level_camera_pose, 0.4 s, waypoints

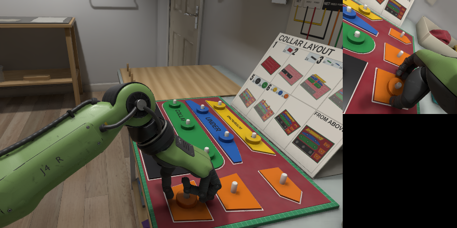R 43 361 370, -1 100 0, 100 1 2, 48, tips 15 15 124, 24 78 125, 6 78 125, -10 40 65. Base. Camera 397, 2 45 89, 100 -3 0
R511590342499600500600501502048t500500500i500500500m500500500r500500500 B500500500

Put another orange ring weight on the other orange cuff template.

R508578348500600500600500506048t500499500
